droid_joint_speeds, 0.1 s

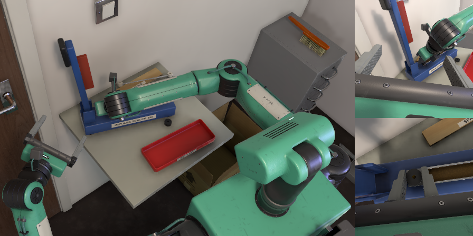R joints 87 0 -95 79 -129 86 93, 685 104 93, 58 -12 -80, -19 -98 1, 26. L joints 13 36 23 127 92 -67 139, 527 315 293, 67 -74 -7, -72 -62 -31, 110. Torso joints 564. Base. Camera -94 466 1216, 45 -40 -80, -53 -84 12

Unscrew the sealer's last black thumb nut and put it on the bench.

[0.01, 0.48, 0.02, 0.41, 0.15, -0.97, -1.41, 0.81, 0.00, 0.00, 0.00, -0.01, 0.01, 0.00, -0.01, 0.00, 0.000, 0.000, 0.000, 0.00]
